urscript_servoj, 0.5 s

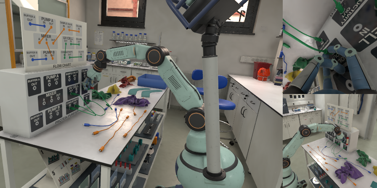R joints 10 25 65 7 48 -21, 680 -107 156, 50 -4 -86, 86 15 49, 20, tips 0 28 102, 12 -5 141, -11 -8 140. Torso joints 145. Base. Camera 10 928 455, 27 -93 -25, -95 -29 8
servoj([0.1819, 0.4437, 1.1423, 0.1147, 0.8347, -0.3646])
rq_move(219)
set_thumb([0.000, 0.028, 0.102])
set_index([0.012, -0.005, 0.141])
set_middle([-0.011, -0.008, 0.140])
set_torso([0.145])
set_base([0.000, 0.000, 0.0000])

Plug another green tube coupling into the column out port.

servoj([0.1852, 0.4220, 1.1815, 0.1212, 0.8085, -0.3731])
rq_move(248)
set_index([-0.008, -0.003, 0.131])
set_middle([0.007, -0.004, 0.131])
